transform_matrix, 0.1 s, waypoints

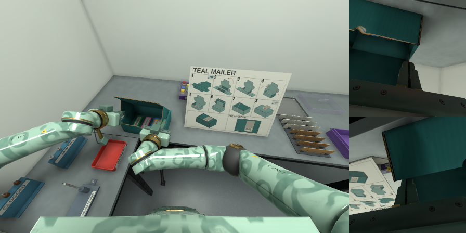R 470 54 94, 93 -22 -28, 23 97 1, 2. L 502 245 119, 76 -18 -62, 23 97 1, 2. Base. Head 0 50. Camera 136 0 531, 64 0 -77, 0 -100 0
right matrix: -0.274 0.235 0.932 0.470 0.073 0.972 -0.224 0.054 -0.959 0.007 -0.284 0.094; gripper: 0.002
left matrix: -0.603 0.230 0.764 0.502 0.149 0.973 -0.175 0.245 -0.784 0.008 -0.621 0.119; gripper: 0.002
base: 0.000 0.000 0.000
head: 0.000 0.871

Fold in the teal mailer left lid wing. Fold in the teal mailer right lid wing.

right matrix: -0.273 0.242 0.931 0.471 0.070 0.970 -0.232 0.054 -0.959 0.002 -0.282 0.094; gripper: 0.000
left matrix: -0.612 0.230 0.756 0.502 0.149 0.973 -0.175 0.246 -0.776 0.006 -0.630 0.119; gripper: 0.014
head: -0.001 0.867
